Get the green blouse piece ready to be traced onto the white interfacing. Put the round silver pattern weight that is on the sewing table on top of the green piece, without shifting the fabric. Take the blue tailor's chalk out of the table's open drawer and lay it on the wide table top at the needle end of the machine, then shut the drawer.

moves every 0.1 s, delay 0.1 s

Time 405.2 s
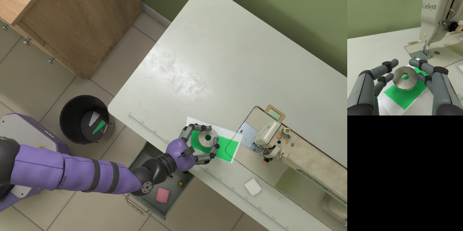C582 R525731264578541548552500415021t518479644i518516643m482535646r482465646e411656249

R500509500
hold
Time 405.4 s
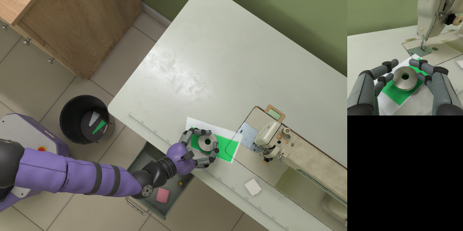C582 R525735262578541547552500414021t518479644i518516643m482535646r482465646e411659248

hold
hold
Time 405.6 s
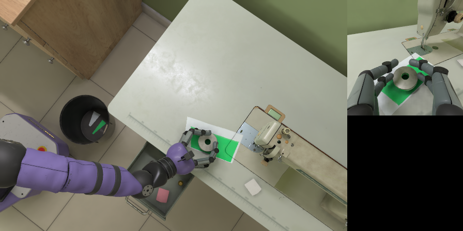C582 R525736263578541547552500414021t518479644i518516643m482535646r482465646e411660248

hold
R500500500
R500502500
